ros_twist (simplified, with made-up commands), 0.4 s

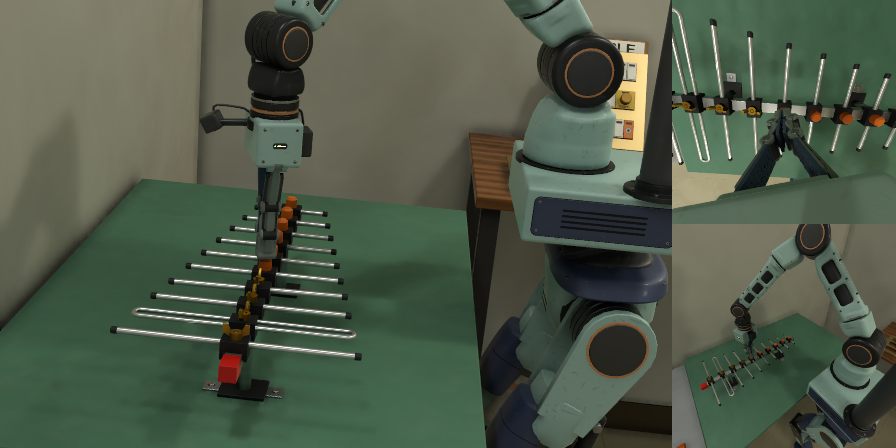R 450 237 150, 0 0 -100, 34 -94 0, 0. Base. Camera 275 1578 658, 6 -94 -33, -99 -9 8

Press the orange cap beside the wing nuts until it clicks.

twist: {linear: {x: -0.039, y: 0.002, z: 0.170}, angular: {x: 0.00, y: -0.01, z: 0.00}}
gripper: {position: 0.062}
cmd_vel: {linear: {x: 0.000, y: 0.000}, angular: {z: 0.000}}
